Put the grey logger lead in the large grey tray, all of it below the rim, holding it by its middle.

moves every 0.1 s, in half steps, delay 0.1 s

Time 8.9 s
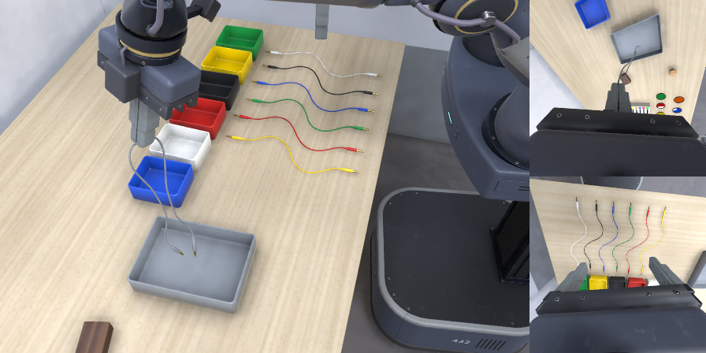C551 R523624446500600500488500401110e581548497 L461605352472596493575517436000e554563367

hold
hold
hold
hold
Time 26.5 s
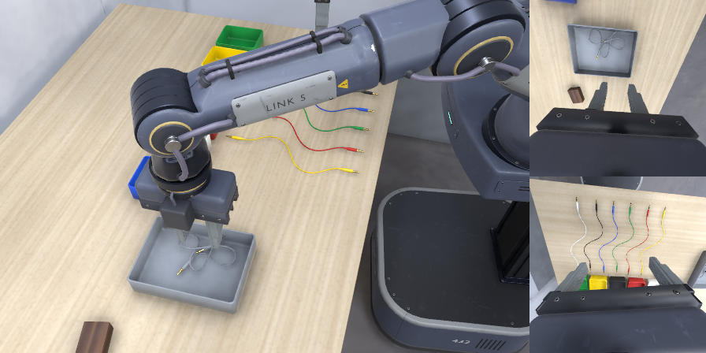C551 R523624446500600500488500401110e581548497 L475640338500600500597500475036e551571358

hold
hold
hold
hold
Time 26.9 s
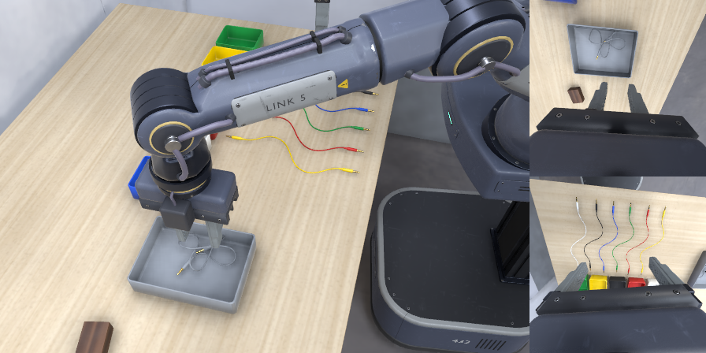C551 R523624446500600500488500401110e581548497 L475640338500600500597500475036e551571358

done
